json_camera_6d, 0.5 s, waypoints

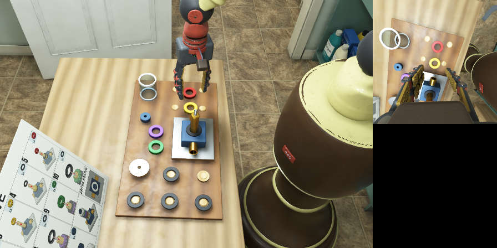R 17 -108 1015, -2 60 80, 96 -19 18, 62. Camera 864, 4 -60 -80
{"arm": {"position": [0.017, -0.108, 1.015], "rotation": [-0.261, -0.775, 0.576, 0.965, -0.194, 0.176], "gripper": 0.062}}

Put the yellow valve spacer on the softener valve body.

{"arm": {"position": [0.014, -0.065, 1.073], "rotation": [-0.261, -0.775, 0.576, 0.965, -0.194, 0.176], "gripper": 0.062}}
